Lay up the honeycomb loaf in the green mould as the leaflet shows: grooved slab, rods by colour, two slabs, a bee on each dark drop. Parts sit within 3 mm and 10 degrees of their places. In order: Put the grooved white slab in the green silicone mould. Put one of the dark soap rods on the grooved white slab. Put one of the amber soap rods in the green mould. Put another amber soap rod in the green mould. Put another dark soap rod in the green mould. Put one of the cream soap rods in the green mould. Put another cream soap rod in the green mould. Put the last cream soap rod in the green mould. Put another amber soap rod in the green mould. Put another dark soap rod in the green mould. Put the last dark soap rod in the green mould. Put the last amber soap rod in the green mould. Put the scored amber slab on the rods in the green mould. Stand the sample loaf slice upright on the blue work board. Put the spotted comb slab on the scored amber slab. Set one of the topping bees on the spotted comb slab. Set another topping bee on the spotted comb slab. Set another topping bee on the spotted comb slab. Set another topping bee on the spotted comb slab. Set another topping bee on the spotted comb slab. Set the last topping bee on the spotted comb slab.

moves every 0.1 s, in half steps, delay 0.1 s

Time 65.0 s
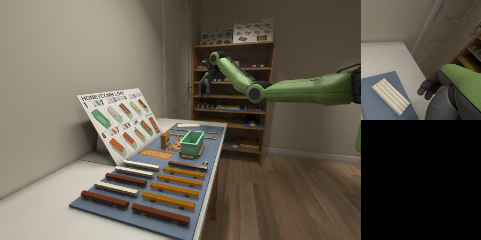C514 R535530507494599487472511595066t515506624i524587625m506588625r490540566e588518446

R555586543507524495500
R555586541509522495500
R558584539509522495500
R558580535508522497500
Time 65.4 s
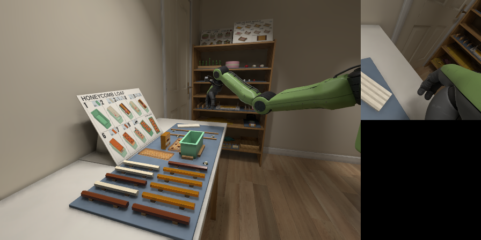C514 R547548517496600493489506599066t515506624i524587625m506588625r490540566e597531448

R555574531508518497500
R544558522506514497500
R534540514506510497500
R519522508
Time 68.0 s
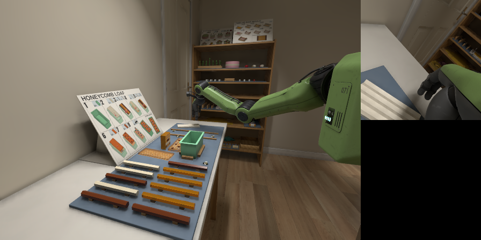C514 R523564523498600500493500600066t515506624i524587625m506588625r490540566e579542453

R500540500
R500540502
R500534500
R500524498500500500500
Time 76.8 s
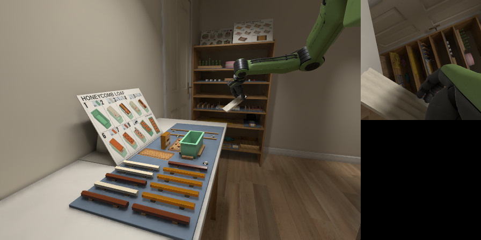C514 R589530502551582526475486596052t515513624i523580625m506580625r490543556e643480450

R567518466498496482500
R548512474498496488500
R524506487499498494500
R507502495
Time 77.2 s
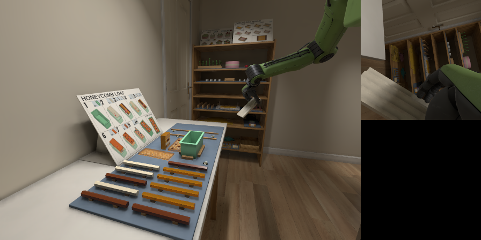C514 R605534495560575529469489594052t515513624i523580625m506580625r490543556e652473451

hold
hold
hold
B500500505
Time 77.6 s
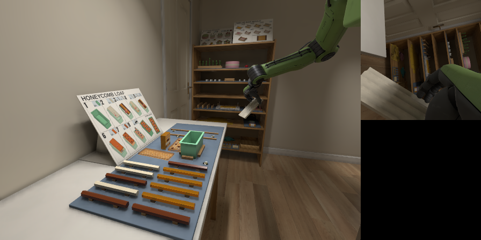C514 R606534495561574529469489594052t515513624i523580625m506580625r490543556e653472451

B500500514
B500500526
B500500536
R496498500 B500500546
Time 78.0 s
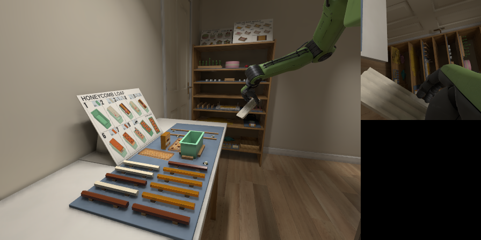C514 R600534494559574531465489593052t515513624i523580625m506580625r490543556e649472452

B500500554
B500500562
B500500568
B500500573
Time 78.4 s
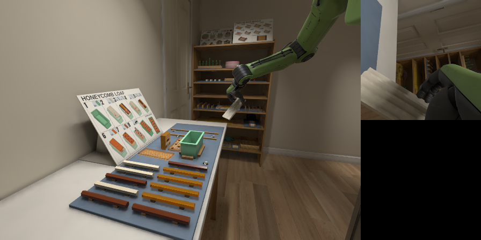C514 R576534489554574540451489587052t515513624i523580625m506580625r490543556e631472455

R498500498 B500500577
B501500581
R498498498 B501500582
B501500582
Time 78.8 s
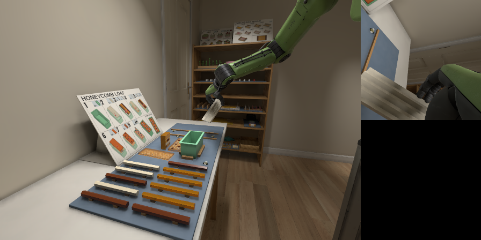C514 R543534476544574550433489574052t515513624i523580625m506580625r490543556e605473455

B500500580
B500500578
B500500573
R502500500 B501500568
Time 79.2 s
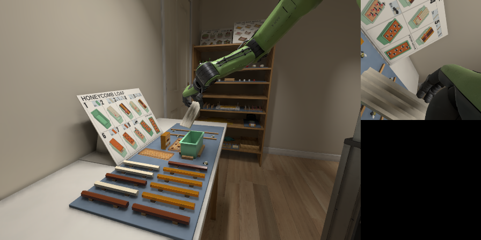C514 R513534454531574559418489556052t515513624i523580625m506580625r490543556e578473448

B501500561
B501500553
B500500544
B500500535
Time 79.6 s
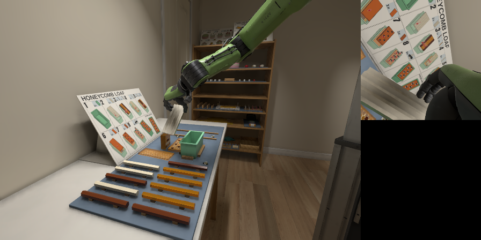C514 R493534432519574564409489540052t515513624i523580625m506580625r490543556e558473438

B500500525
R502500502 B500500514
R502500502 B498500505
B489500504
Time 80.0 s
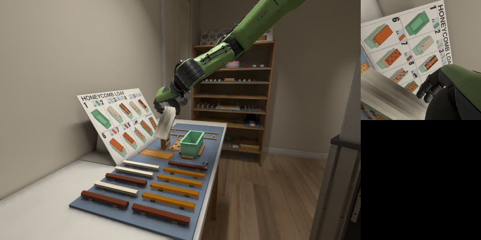C514 R487534422514574566406489532052t515513624i523580625m506580625r490543556e551472433

B475499509
Rt502518498i500490499m499492499 B460499514
B449499515
B442499517
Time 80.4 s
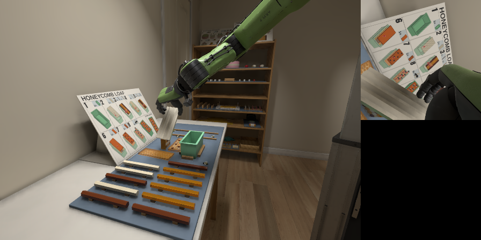C514 R491534423512574566405489529052t515513624i524580625m506580625r490543556e555472436

B440499520
B443499520
B451499518
B463500514
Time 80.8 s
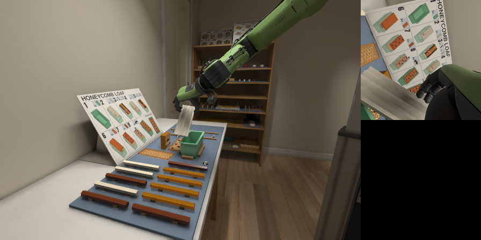C514 R508534431508574566403489524052t516513624i524580625m505580625r490543556e570472447

B478500508
hold
hold
hold
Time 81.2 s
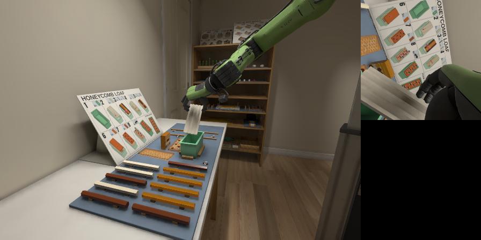C514 R515534435506574567403489521052t516513624i524580625m505580625r490543556e576472453

hold
hold
hold
hold
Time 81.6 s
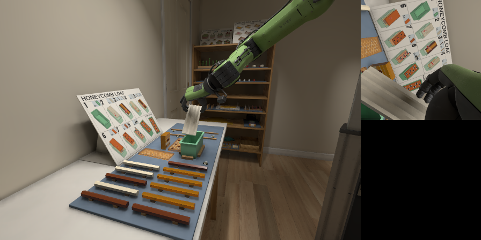C514 R513534433506574567403489521052t516513624i524580625m505580625r490543556e575472452

hold
R496510498496498501500t500518497m500492499
R498518500492496503500
R502522502489496505500
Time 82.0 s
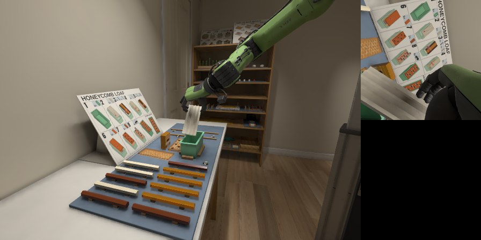C514 R513535433505575566403489520052t516513624i524580625m506580625r490543556e575472452

R503524504487496506500
R503526504487498506500
R501524504487500504500
R502520502490500503500
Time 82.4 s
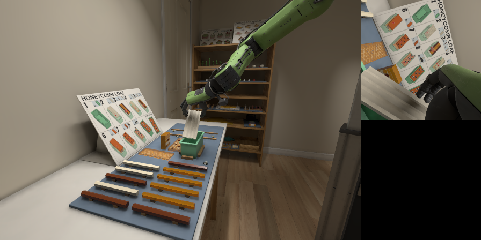C514 R513540434501580559403487519052t515513624i524580625m506580626r490543556e577470454

R504514502494500501500
R504508500496500501500
R506504499
R506502499498500500500
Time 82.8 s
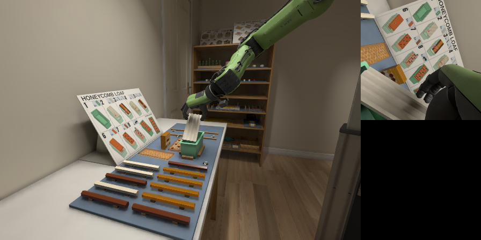C514 R514544434500584555403487520052t515513624i524580625m506580626r490543556e578470455

R504502499
R500502498500502498500
R499502496502502496500
R499500496505504495500
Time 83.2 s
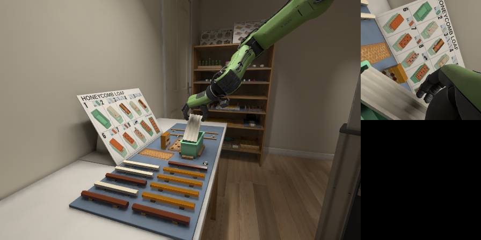C514 R514544434500584555403487520052t515513624i524580625m506580626r490543556e578470455

R497500496505504493500
R497502494505502493500
R499504494503502492500
R498510498501504494500
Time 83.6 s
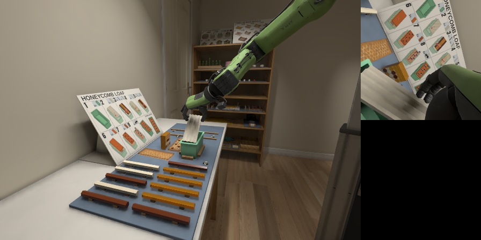C514 R514545433505582558403491522052t515513624i524580625m506580626r490543556e579475452

R498518500499504496500
R498526500494502497500
R500530502492502499500
R500530502490502501500
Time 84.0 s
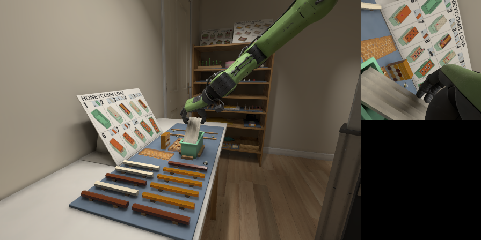C514 R513548433510582557403494525052t515513624i524580625m506580626r490543556e580480450

R500530502490502501500
R500530500492502501500
R500530498492502499500
R498524498496502498500
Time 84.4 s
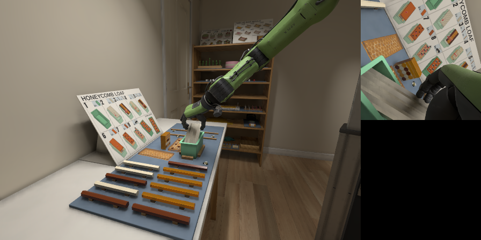C514 R513555434510585551404496527052t515513624i524580625m506580626r490543556e582483448

R499516496499502496500
R499510496
hold
hold
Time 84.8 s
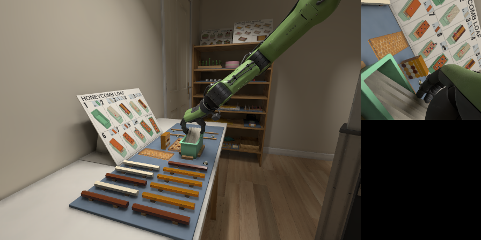C514 R513559433513586549404498529052t515513624i524580625m506580626r490543556e583486446

hold
Rt501509499i499495499m500496499
Rt501500500i500499500m500499500
Rt500499500i500502500m500502500
Rt500498500i500503500m500503500
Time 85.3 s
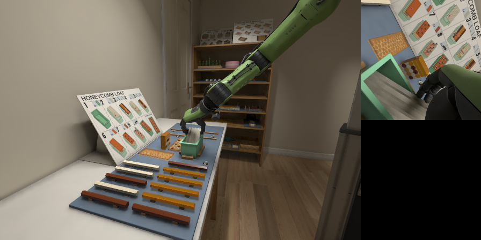C514 R513559433513586549404498528053t516512624i524580625m506580626r490543556e583486446

Rt499497500i500504500m500504500
Rt500495500i500505500m500506500r500499502
Rt500497500m500504500r500498506
Rr500497507
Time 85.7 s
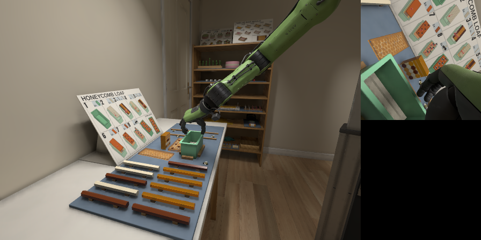C514 R513559433513586549404498528061t515508624i524584625m506585626r490543557e583486446

Rr500498506
Rr500499504
hold
hold
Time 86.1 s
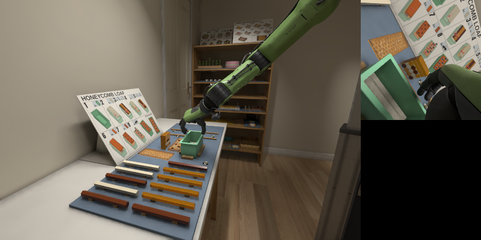C514 R513559433513586549404498528065t515507624i524586625m506587626r490540565e583486446

R500482498504500502500t500509500i500492500m501492499r500500501
R500464496505502505500t500513500i500488500m501488499
R502464480499514508500t500512500i500488500m500488500
R505472462490526513500t500510500i500488500m500488500
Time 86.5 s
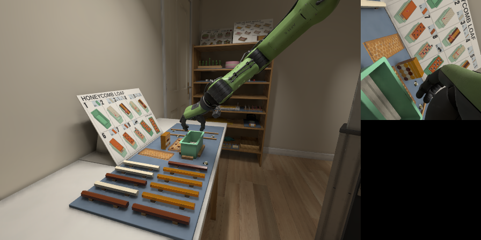C514 R513555432512585551405495530046t515516624i524577626m507578625r490540566e582484447

R504480450484536518500t500509500i500489500m500489500
R502486448479540520500t500509500i500494500m500495500
R502492450479544520500t500503500i500496500m500496500
R504496452480544518500t500503500
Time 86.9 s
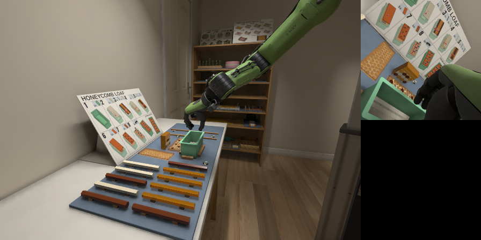C514 R514551422512593536417489555025t515527624i524566626m506567625r490540566e581489442

R504498452480544518500i499497499
R504500452480544518500t500508498i499495499m500496499r500501498
R504504450480546516500t500502500i500499500m500499500r500501500
R504506450482546516500t500506499i500498500m500497499r500500499
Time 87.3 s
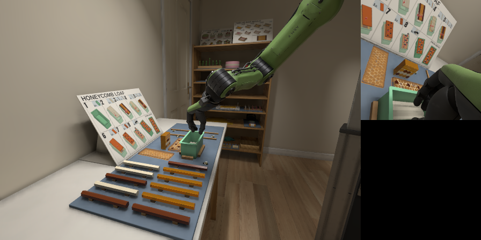C514 R515551411508598518441490580016t516531624i523562625m506563625r490540565e580496434

R502508452482546516500t499497501i500503501m500501501r500500501
R504512452482546514500i500502500
R504518452484546514500r500500501
R506522454486546514500t500499500m500501500
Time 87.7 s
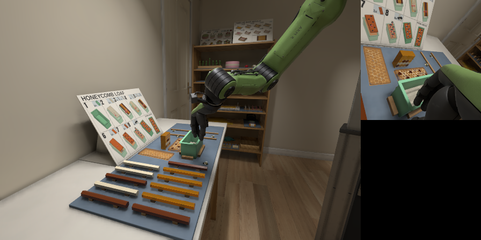C514 R516553400501600503473498596019t515530624i523564625m506564626r490541566e579502423

R505526458486548512500
R505530460488548513500
R507530463490546513500
R506528467493542511500
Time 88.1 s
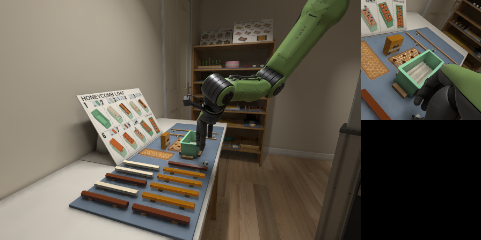C514 R516560390489599495511507599020t515530624i524564625m506564625r490540566e579507410

R505524474495534507500
R504518480498524504500
R503510488500514502500
hold
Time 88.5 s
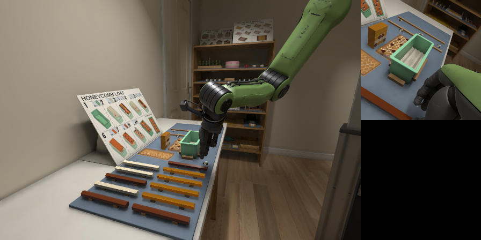C514 R517564385484599495529509595020t515530624i524564625m506564625r490540566e578508404

hold
hold
R496510500501500492500
R494520501502500484500
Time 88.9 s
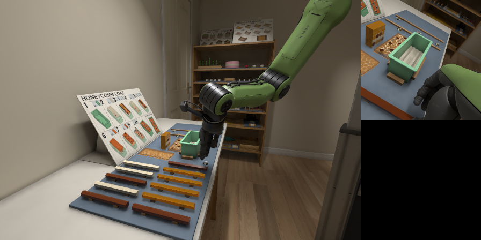C514 R517564385485599495530509595020t515530624i524564625m506564625r490540566e578508403

R492528499503500478500
R494530501502500480500
R498532500500500486500
R500532500499500492500
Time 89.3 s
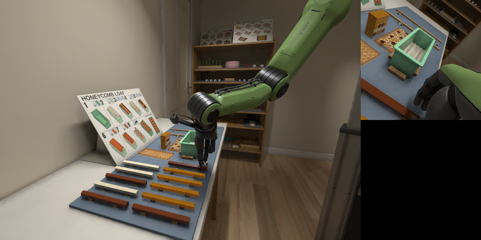C514 R516570386499600497531503595020t515530624i524564625m506564625r490540566e573507397

R502526500
R500518500498500500500
R500512500
hold
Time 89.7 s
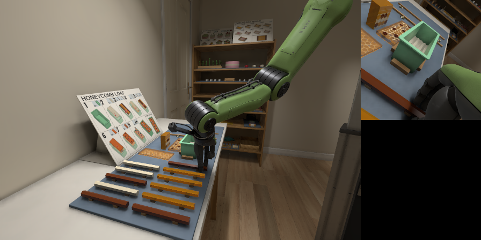C514 R517576386501600496531503595020t515530624i524564625m506564625r490540566e572507394

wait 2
Rt500505500i500496500m500495500
hold
Ri500496500m500494500
Rt500504500i500496500m500494500
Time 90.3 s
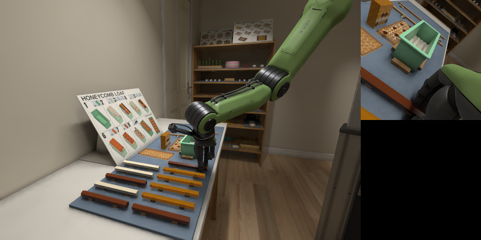C514 R517576386501600496531503595013t515533624i524561625m507561626r490540566e572507394

Rt500499500i500495500m500499499
Rt500503499i500499500m500498499
Rt501509497i499498498m499496497r500500498
Rt501514496i499496498m499493497r500500497
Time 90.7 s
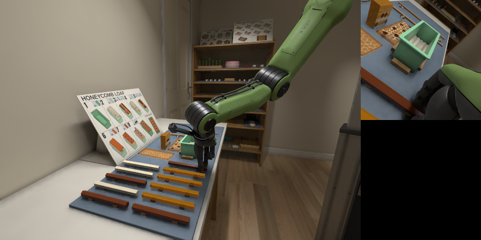C514 R517576386501600496531503595012t515532625i524559626m507559626r490540566e572507394

R500490500i499495498
R500470500502500500500r500500497
R493454505502492502500r500500497
R482444514500478502500
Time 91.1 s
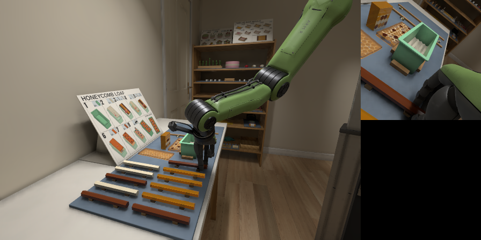C514 R517573386501600497531503595009t515535624i524559625m506559625r490540563e572507395

R475440525498464500500r500500497
R474442533500454498500
R479446540503448494500
R486450545507448491500r500501498
